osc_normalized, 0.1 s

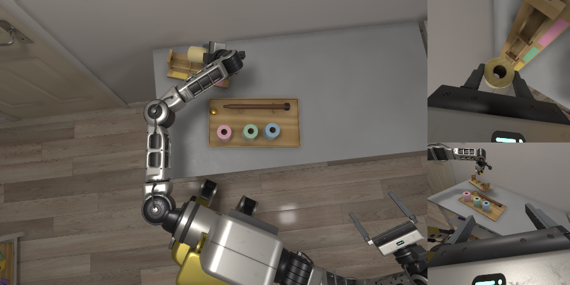R 317 -347 1140, 61 74 -29, 78 -49 39, 110. L 622 331 980, 28 60 -75, -81 -26 -52, 59. Base. Camera 187 94 1905, 15 7 -99, 41 -91 -1

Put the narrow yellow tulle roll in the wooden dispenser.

[0.000, 0.000, 0.000, 0.000, 0.000, 0.000, -1.00, -0.006, 0.161, -0.045, 0.077, 0.112, 0.018, 0.02, 0.000, 0.000, 0.000]
